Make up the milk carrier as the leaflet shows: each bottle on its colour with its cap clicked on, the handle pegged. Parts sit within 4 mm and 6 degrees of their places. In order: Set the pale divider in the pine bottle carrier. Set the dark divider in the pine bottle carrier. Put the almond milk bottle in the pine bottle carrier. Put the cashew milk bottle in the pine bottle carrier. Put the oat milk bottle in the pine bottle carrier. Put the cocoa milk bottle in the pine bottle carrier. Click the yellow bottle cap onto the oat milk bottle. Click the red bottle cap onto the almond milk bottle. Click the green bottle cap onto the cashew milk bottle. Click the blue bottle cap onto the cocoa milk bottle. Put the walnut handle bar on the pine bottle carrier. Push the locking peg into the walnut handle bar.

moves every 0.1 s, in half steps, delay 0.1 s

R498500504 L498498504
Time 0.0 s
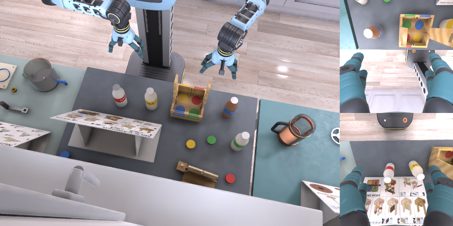C568 R458741415500600500598500479112t519434631i519566631m481566631r481434631e391697452 L552741390500600500402500521112t519566631i519434631m481434631r481566631e588703456

B502502500
B508509500
B516518500
B524528499
R507502493 B531536499
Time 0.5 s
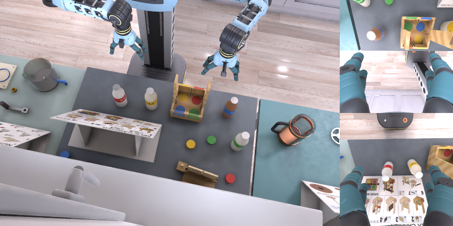C568 R462741409500600500598500479112t519434631i519566631m481566631r481434631e396697445 L556740385500600500402500521112t519566631i519434631m481434631r481566631e593703448

B537543499
B541547500
B544551500
B545553500
B545552499
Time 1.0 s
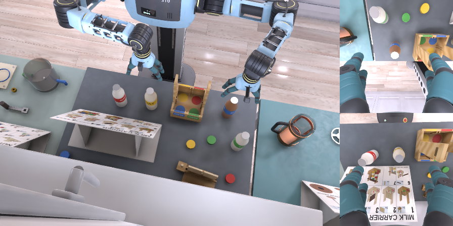C568 R482741383500600500598500479112t519434631i519566631m481566631r481434631e416697419 L576741358500600500402500521112t519566631i519434631m481434631r481566631e613703423

B543550499
B540546499
L495496505 B535541499
B529534499
B522526500
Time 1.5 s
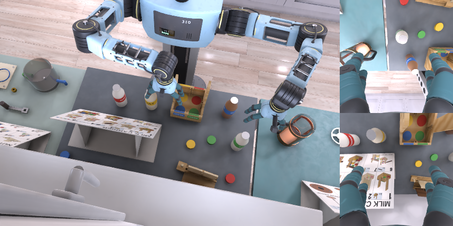C568 R499741360500600500598500479112t519434631i519566631m481566631r481434631e430697400 L592741335500600500402500522112t519566631i519434631m481434631r481566631e628703403

B515516500
B507507500
hold
hold
R500498504
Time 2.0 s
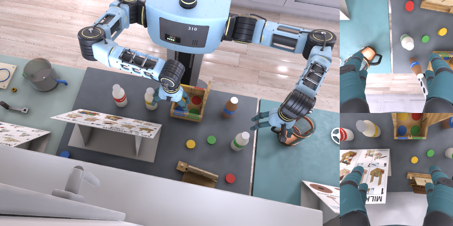C568 R502741355500600500598500478112t519434631i519566631m481566631r481434631e436697392 L596740330500600500402500522112t519566631i519434631m481434631r481566631e634703394

hold
hold
hold
hold
hold
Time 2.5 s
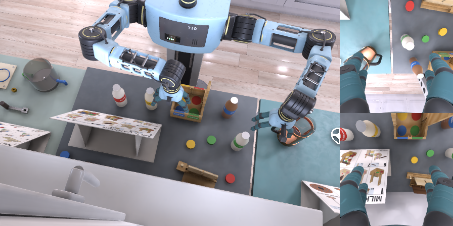C568 R503741354500600500598500479112t519434631i519566631m481566631r481434631e436697392 L597741329500600500402500522112t519566631i519434631m481434631r481566631e634703394

L498498502498500500500
L501500490492500497500
L506502470483502492500
L511502445468506484500
L514496417452510478500
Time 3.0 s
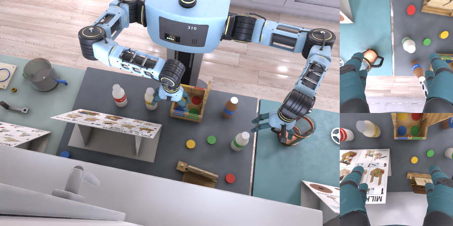C568 R503741355500600500598500479112t519434631i519566631m481566631r481434631e436697391 L598741325504600492403505522112t519566631i519434631m481434631r481566631e633703394

L517482391437518470500
L515462371422526463500
L505436356409538455500
L485406353400550446500
L456378360395562437500
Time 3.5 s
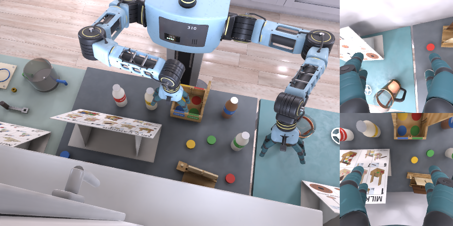C568 R503741355500600500598500478112t519434631i519566631m481566631r481434631e436697392 L601735300520583447412538527112t519566631i519434631m481434631r481566631e632702392

L425354382394574427500
L396346411397580419500
L380352445402580412500e497502494
L376374477410574409500e496498496
L381404502420568406500e498500498
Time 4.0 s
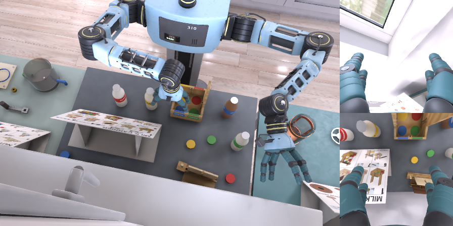C568 R503741355500600500598500478112t519434631i519566631m481566631r481434631e436697392 L584705277505517402462591514112t519566631i519434631m481434631r481566631e631702390

L393438516433558405500e500500500
L409468523443548407500e500500500
L424494527452540412500e500498502
L436514527460534417500e502500502
L449526524469528426500e502500502
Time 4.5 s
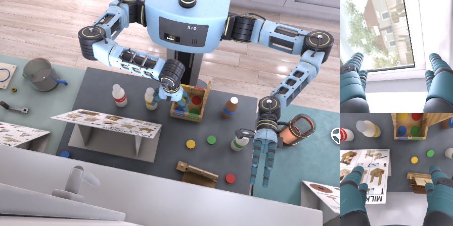C568 R503741355500600500598500479112t519434631i519566631m481566631r481434631e437697392 L562694280463483409529591471112t519566631i519434631m481434631r481566631e630701390

L459532521477522437500
L472530517484516452500e500500500
L482524514490510467500
L489512509494506481500
hold
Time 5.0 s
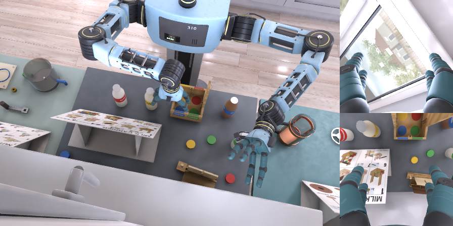C568 R503741355500600500598500479112t519434631i519566631m481566631r481434631e436697392 L556700283448487415553573456112t519566631i519434631m481434631r481566631e631701390

hold
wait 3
L497496506
L497496508
hold
hold
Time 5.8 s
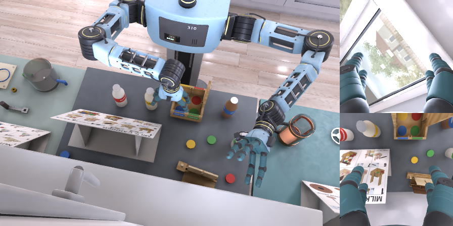C568 R503741355500600500598500479112t519434631i519566631m481566631r481434631e436697392 L555701283447488416554572456112t519566631i519434631m481434631r481566631e631701391

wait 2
L493500505498502496500
L479508510500508486500
L456524517500518470500
L428546528500530450500
L406572541498542429500
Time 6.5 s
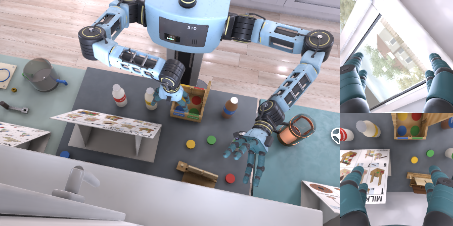C568 R503741355500600500598500479112t519434631i519566631m481566631r481434631e436697392 L551703285442493419558566452112t519566631i519434631m481434631r481566631e630700390

L397598556494554411500
L401622571492564394500
L418642583490574384500
L445652592490582376500e463510453
L479656596493588374500e461520451
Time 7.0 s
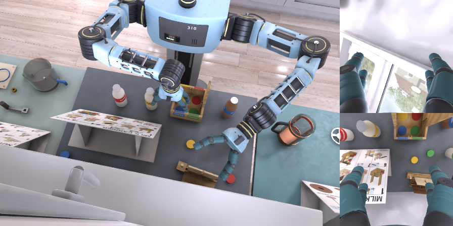C568 R503741355500600500598500479112t519434631i519566631m481566631r481434631e437697392 L533724296424532444564525428112t519566631i519434631m481434631r481566631e626701384

L515646590494590376500e459526451
L547628582498588383500e459528453
L566602570503582394500e459532455
L578576558507574404500e461532459
L579554546512564417500e466534466
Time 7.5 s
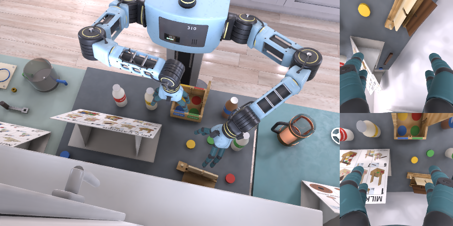C568 R503741355500600500598500479112t519434631i519566631m481566631r481434631e437697391 L538756315460590485503484401112t519566631i519434631m481434631r481566631e618708374

L572534537514552431500e467530470
L557518527512538447500e471524474
L540508519510524463500e480516484
L521504513507514479500e485512488
Le491506493
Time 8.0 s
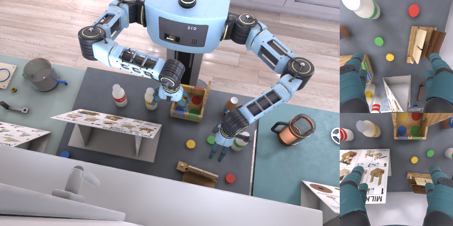C568 R503741355500600500598500479112t519434631i519566631m481566631r481434631e437697391 L552763321498600499468498405112t519566631i519434631m481434631r481566631e613712369

hold
hold
L500498502
hold
R496500504t500507500i500493500m500493500r500507500 L498500502t500493500i500507500m500507500r500493500
R482500512t500512500i500488500m500488500r500512500 L491508495t500488500i500512500m500512500r500488500
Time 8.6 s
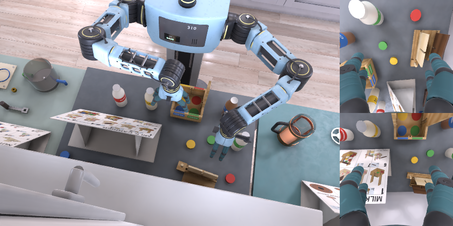C568 R503741355500600500598500478112t519436631i519564631m481564631r481436631e436696391 L553763322500600500466500406112t519564631i519435631m481435631r481565631e613713369

R465500522t500511500i500489500m500489500r500511500 L480522484t500488500i500512500m500512500r500488500
R437498535t500511499i500489499m500489499r500511499 L464540467t500489500i500511500m500511500r500489500
R416498544t500511500i500489500m500489500r500511500 L449554456t500489500i500511500m500511500r500489500
R403498551t500511500i500489500m500489500r500511500 L440566445t500489500i500511500m500511500r500489500
R403500553t500512500i500488500m500488500r500512500e417510557 L435572440t500489500i500511500m500511500r500489500
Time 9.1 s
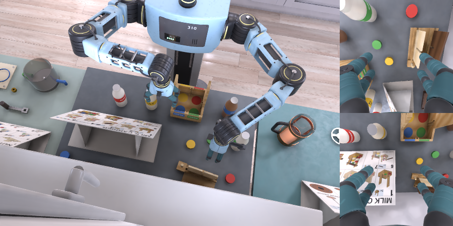C568 R491741361500600499598500479075t519455631i519547631m481547631r481453631e424698397 L546771315500600501466501406075t519545631i519453631m481453631r481547631e604715364

R414500548t500512500i500489500m500489500r500511500 L439572440t500489500i500511500m500511500r500489500
R429500542t500512500i500489500m500489500r500511500 L442566447t500489500i500511500m500511500r500489500
R448498530t500511500i500488500m500488500r500512500 L453554454t500488500i500511500m500511500r500489500
R465498522t500505500i500489500m500489500r500511500 L462544463t500488500i500512500m500512500r500488500
Rt500504500i500495500m500495500r500505500 L471532472t500489500i500512500m500512500r500488500
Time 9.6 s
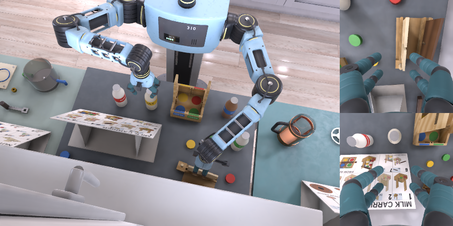C568 R476741369500600500598500479042t519472631i519530631m481530631r481470631e412700407 L534785303501600502466502406042t519527632i519469632m481469632r481531632e587722358

R493498507i500498499m500498499r500502499 L480522482t500494500i500508500m500508500r500492500
Rt500507499i500492498m500492498r500508498 L489512491t500497499i500506499m500506499r500494499
Rt500501500i500498500m500498500r500502500 Lt500496499i500505499m500505499r500495499
Lt500493498i500510497m500510497r500490497
Lt500498500i500504499m500504499r500496499
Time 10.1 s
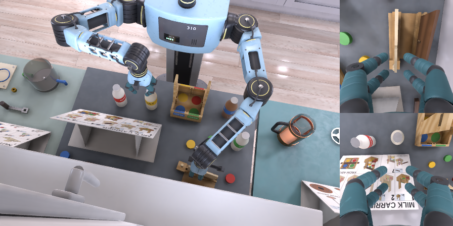C568 R475741369500600500598500479034t519475631i519525631m481525631r481475631e411700408 L531788301500600500466501406021t519518630i519480630m481480630r481520630e582724358

R500500502 Lt500502501i500499501m500499501r500500501
Lt500504501
hold
Li500499500m500499500r500501500
R502498504 L502500500
hold
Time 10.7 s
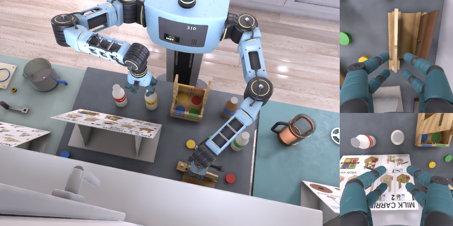C568 R475741369500600500598500479035t519474631i519526631m481526631r481474631e411700408 L531788300500600500466500406024t519520631i519480631m481480631r481520631e582724358

hold
L502498502
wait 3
R503500492494500499500
R511500471480502496500
R521496438461502489500
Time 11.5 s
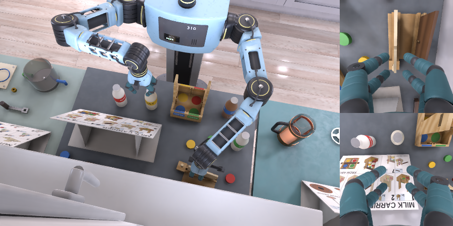C568 R475741369500600499598500478035t519474631i519526631m481526631r481474631e411700408 L532788300500600500466500406024t519520631i519480631m481480631r481520631e582724358

R535484406440502483500
R549462375418498476500e498500502
R563428356399490472500e498500502
R580388354383478468500e496500504
R595346376371464467500e496504504
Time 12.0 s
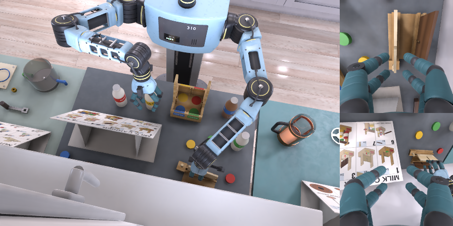C568 R485734344514586451596476486036t519474631i519526631m481526631r481474631e411700408 L532788300500600500466500406024t519520631i519480631m481480631r481520631e582724358

R611316416365448468500e493506505
R624300472366434476500e494510503
R629308531371424485500e494512503
R629334582379418498500e494512501
R619376617392418507500e494512501
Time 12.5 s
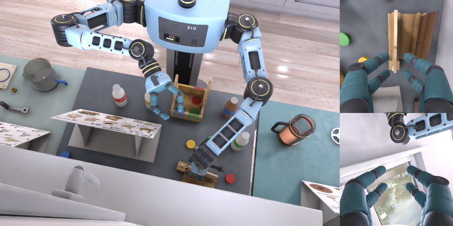C568 R509695332554514417583475550036t519474631i519526631m481526631r481474631e411700408 L532788300500600500466500406024t519520631i519480631m481480631r481520631e582724358

R601418633407424517500e496512500
R579456628423434521500e496514500
R558482610441448521500e496514498
R539498579458462517500e498512496
R522502549
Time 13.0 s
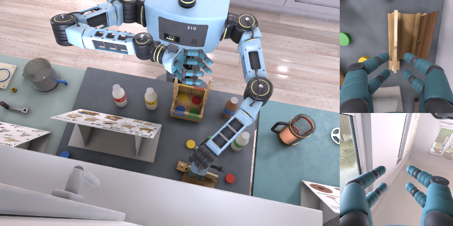C568 R529680357587484454549525584036t519474631i519526631m481526631r481474631e410701409 L532788300500600500466500406024t519520631i519480631m481480631r481520631e582723358

R509502525489488505500
R503500510
hold
hold
hold
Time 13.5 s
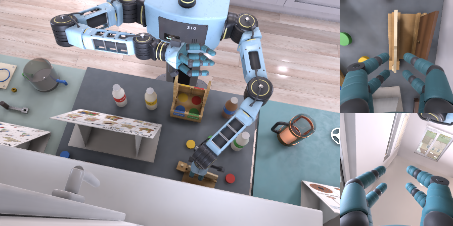C568 R530681361591484462542532585036t519474631i519526631m481526631r481474631e410701409 L532788300500600500466500406024t519520631i519480631m481480631r481520631e582723358

R505502511496496502500
R513506530489488507500
R523518559480472516500
R529534592471458527500
R530560620461442540500e500502500
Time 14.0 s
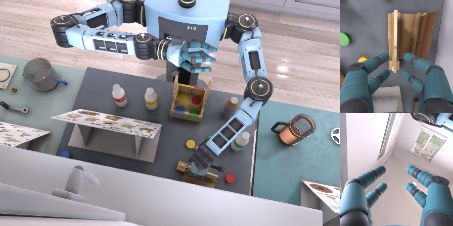C568 R533682367595486471532540586036t519474631i519526631m481526631r481474631e410702408 L532788300500600500466500406024t519520631i519480631m481480631r481520631e582723358

R520594639455432555500e500502500
R497632645449426573500e500506498
R464668633445424588500e500502498
R427690606444428602500e500500498
R389696567442436612500e502498498
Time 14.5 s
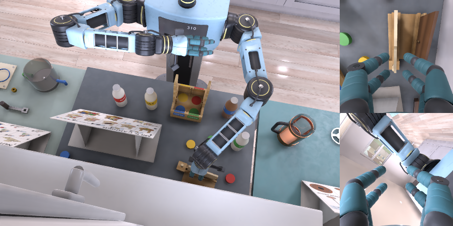C568 R531712397591536521459567562036t519474631i519526631m481526631r481474631e409702409 L532788300500600500466500406024t519520631i519480631m481480631r481520631e582723358

R358684527444448618500e504498496
R338656491446462618500e504496496
R333620466450476613500e505496495
R340580453456486602500e507494495
R363548452464494584500e507494495
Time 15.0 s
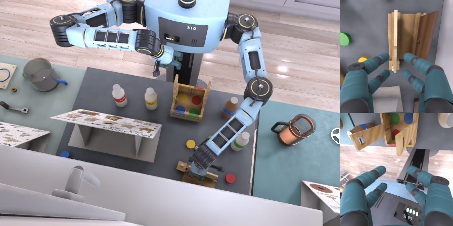C568 R499744397531594514407527525036t519474631i519526631m481526631r481474631e409703409 L532788300500600500466500406024t519520631i519480631m481480631r481520631e582724358

R394522459470498567500e507494493
R431508474480500546500
R463502488
R486500496495500511500
hold
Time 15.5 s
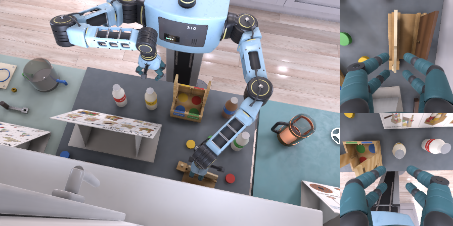C568 R483747390501600501403501522036t519474631i519526631m481526631r481474631e409702409 L532788300500600500466500406024t519520631i519480631m481480631r481520631e582724358

hold
R500500502 L499512506
L499526508498502502500
L499542508
L499546506t500499500i500501500m500501500
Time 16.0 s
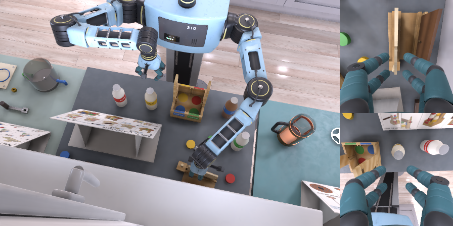C568 R483748390500600500403500522036t519474631i519526631m481526631r481474631e410702409 L531792301500600500466499406024t519520631i519480631m481480631r481520631e582725358

L502542504500500500500t500495499i500508498m500508498r500492498
L502532504t500497500i500503500m500503500r500497500
Lt500493498i500510497m500510497r500489497
L500508504t500500501i500500501m500500501r500500501
L500500502t500501501i500498501m500498501r500502501
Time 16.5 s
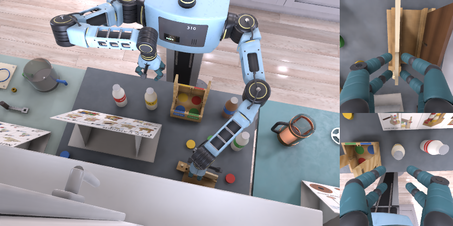C568 R483748390500600500403500522036t519474631i519526631m481526631r481474631e410702409 L532798301500600500466500406011t519514630i519487629m481487629r481512630e582728358

Lt500497501i500501502m500501502r500499502
Lt500495500i500503501m500503501r500497501
Lt500494500i500505500m500505500r500495500
Lt500495500i500505500m500505500r500494500
Lt500495500i500505500m500505500r500495500
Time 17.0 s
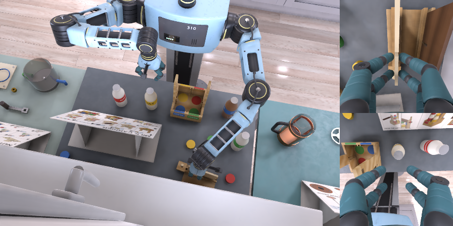C568 R483748390500600500403500522036t519474631i519526631m481526631r481474631e410702409 L531798301500600500466500406006t519510631i519489631m481489631r481511631e582728358

Lt500499500i500501500m500503500r500495500
Lt500490495i500516492m500516492r500485492
Lt500480488i500530481m500530481r500471481
Lt500473482i500539469m500539469r500462469
Li500538470r500463470
Lt500475484
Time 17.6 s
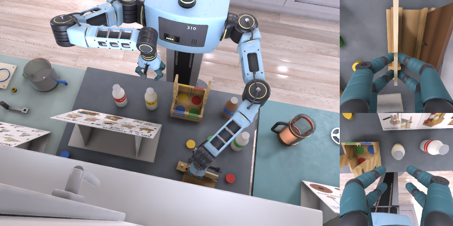C568 R483748390500600500403500522036t519474631i519526631m481526631r481474631e410702409 L531798301500600500466500406000t519507630i519491631m481492631r481507631e582728358

Lr500464471
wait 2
R502516504 L502480502
R504538504 L500458504
R507568507 L497424510500498500500
R509586507 L492402519500494500500
R509592509 L478398546500486500500
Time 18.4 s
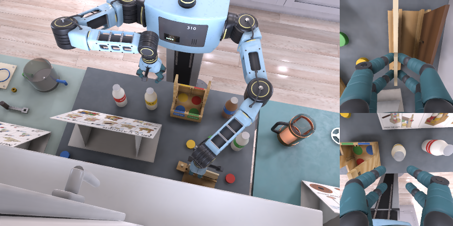C568 R484757391500600500403500522036t519474631i519526631m481526631r481474631e410706407 L531788302500600499467499406000t519507630i519491631m481492631r481507631e584724358

R507582509498500502500 L463408576500478500500
R507564509 L452424601502470500500e522458505
R505544507 L446434614502466500500
R504524504 L447440621504464498500
L451442623504464498500
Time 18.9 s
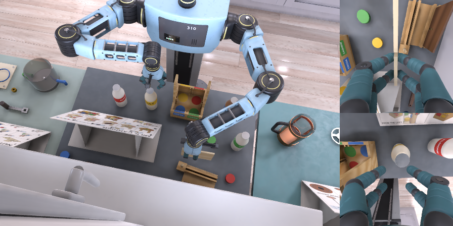C568 R485770392499600500403499522036t519474631i519526631m481526631r481474631e411712405 L522772321500600499486499401000t519507630i519491631m481492631r481507631e589715359

R500502502 L455442624504462500500
L459442626504462500500
L465444629504462500500
L471444629504464500500
L479444630504464500500
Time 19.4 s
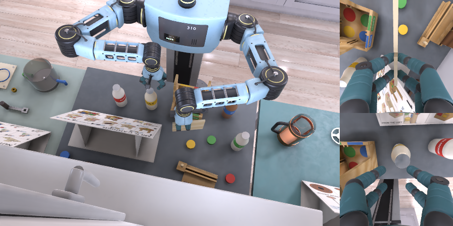C568 R485770392499600500403499522036t519474631i519526631m481526631r481474631e410712405 L514761344500600499511499401000t519507630i519491631m481492631r481507631e589710360

L490444632504464500500
L505444631504464500500
L521444629504464500500
L542444622504464500500e528456519
L556452607504468500500t500476485
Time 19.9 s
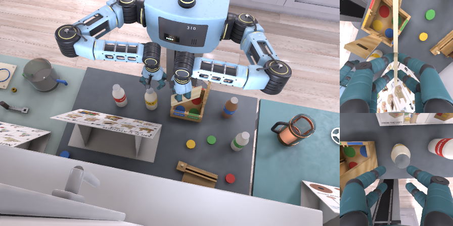C568 R485770392499600500403499522036t519474631i519526631m481526631r481474631e410712405 L514749373499600500538500408000t519507630i519491631m481492631r481507631e590701362

L547492578502490498500
L525538545502514498500
L506566521502528498500
L497566510504530498500
L497550508502524500500
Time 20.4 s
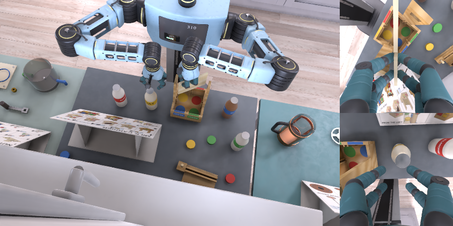C568 R485770392499600500403499522036t519474631i519526631m481526631r481474631e410712405 L520754383499600501533501406000t519507630i519492631m481492631r481507631e594702363

L499534508500518500500
L501518506
L502508504
hold
hold
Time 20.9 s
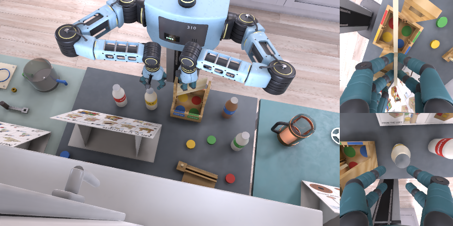C568 R485770392499600499403499522036t519474631i519526631m481526631r481474631e410712405 L520759384499600501526501403000t519507630i519492631m481492631r481507631e593704362

hold
hold
L502506504500506500500
L501514506502514500500
L501526508502528500500
L501534510502536500500
